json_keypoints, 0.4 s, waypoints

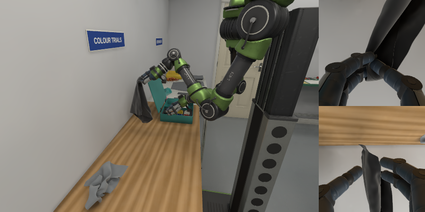R 431 -91 1053, 80 17 -57, -21 98 0, 27, tips 0 -23 145, 12 21 146, -12 21 146. L 586 -46 1258, 83 -31 -47, 9 90 -43, 0, tips 0 6 145, 12 -4 147, -12 -3 148. Base. Camera 290 879 1494, 19 -90 -38, -98 -20 0
{"right": {"points": [334.9, -111.8, 1121.6, 435.9, -114.1, 1052.8, 426.2, -68.7, 1052.7], "thumb": [0.0, -22.6, 145.2], "index": [11.5, 20.7, 146.5], "middle": [-11.5, 21.3, 146.3]}, "left": {"points": [487.1, -8.9, 1315.3, 587.1, -36.7, 1254.1, 585.3, -54.7, 1262.6], "thumb": [0.0, 5.9, 145.4], "index": [11.5, -4.4, 147.3], "middle": [-11.5, -2.8, 147.6]}, "base": [0.0, 0.0, 0.000]}

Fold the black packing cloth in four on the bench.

{"right": {"points": [335.6, -111.1, 1121.4, 436.5, -113.8, 1052.5, 426.8, -67.8, 1052.4], "thumb": [0.0, -23.4, 145.8], "index": [11.5, 20.5, 146.5], "middle": [-11.5, 21.4, 146.4]}, "left": {"points": [487.1, -9.7, 1314.5, 587.4, -37.3, 1253.9, 585.7, -55.2, 1262.6], "thumb": [0.0, -16.3, 132.7], "index": [11.5, 14.2, 137.8], "middle": [-11.5, 16.8, 137.1]}, "base": [-0.2, -0.4, 0.000]}
